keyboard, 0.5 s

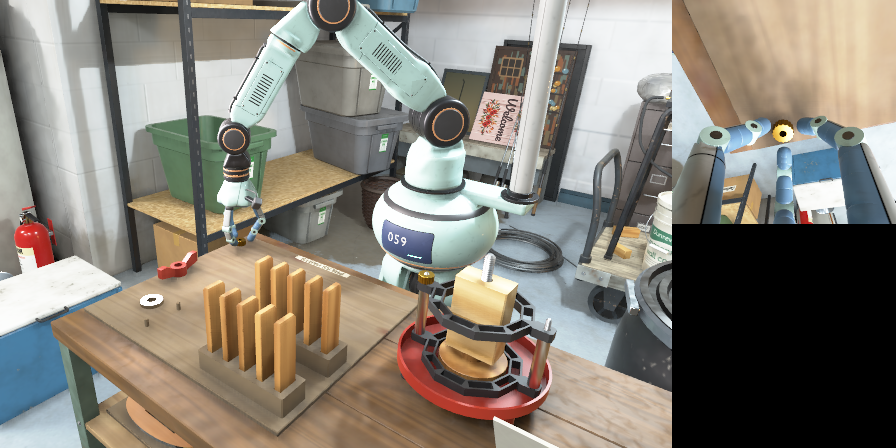R -217 518 1110, 1 100 0, -99 1 -16, 35, tips 0 -26 147, 22 12 147, -22 13 147. Base. Camera 549, 2 39 92, 100 -4 0

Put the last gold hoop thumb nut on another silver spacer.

> f10 x12 thumb 0 9 0 index -6 -4 -1 middle 7 -4 0
